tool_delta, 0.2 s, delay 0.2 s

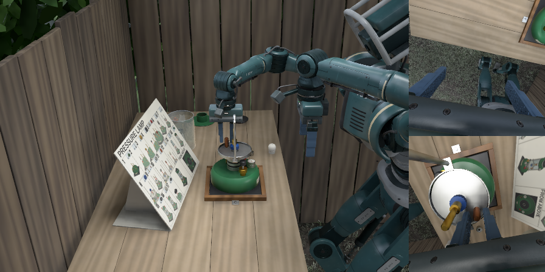R 47 712 1381, 0 100 0, -100 0 6, 23. L 244 550 1037, 0 100 0, 6 0 100, 110. Base. Camera 881, -2 45 89, 100 4 0

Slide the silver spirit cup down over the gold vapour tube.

R486511425500503495500 B500500500
